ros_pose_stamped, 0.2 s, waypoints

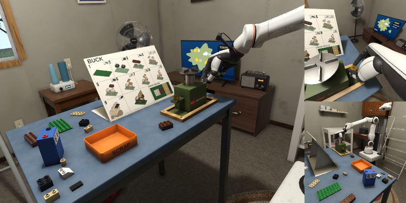R 597 -111 97, 33 37 -87, 76 -66 1, 8, tips 23 45 176, 22 88 178, 9 62 99, -14 57 89, -30 56 80. Base. Camera 57 679 398, 71 -60 -37, -67 -74 -9
pose: {position: {x: 0.5966, y: -0.1112, z: 0.0968}, orientation: {x: -0.879, y: -0.402, z: -0.236, w: 0.103}}
gripper: {position: 0.0084}
thumb: {thumb_x: 0.0230, thumb_y: 0.0452, thumb_z: 0.1763}
index: {index_x: 0.0220, index_y: 0.0879, index_z: 0.1777}
middle: {middle_x: 0.0093, middle_y: 0.0619, middle_z: 0.0994}
ring: {ring_x: -0.0138, ring_y: 0.0571, ring_z: 0.0885}
little: {little_x: -0.0297, little_y: 0.0564, little_z: 0.0796}
base: {forward: 0.0000, left: 0.0000, turn_left: 0.000}

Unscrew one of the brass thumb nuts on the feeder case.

pose: {position: {x: 0.5971, y: -0.1116, z: 0.0969}, orientation: {x: -0.845, y: -0.470, z: -0.227, w: 0.121}}
gripper: {position: 0.0000}
thumb: {thumb_x: 0.0227, thumb_y: 0.0580, thumb_z: 0.1722}
index: {index_x: 0.0239, index_y: 0.0749, index_z: 0.1740}
middle: {middle_x: 0.0092, middle_y: 0.0615, middle_z: 0.0957}
ring: {ring_x: -0.0138, ring_y: 0.0581, ring_z: 0.0845}
little: {little_x: -0.0287, little_y: 0.0568, little_z: 0.0768}
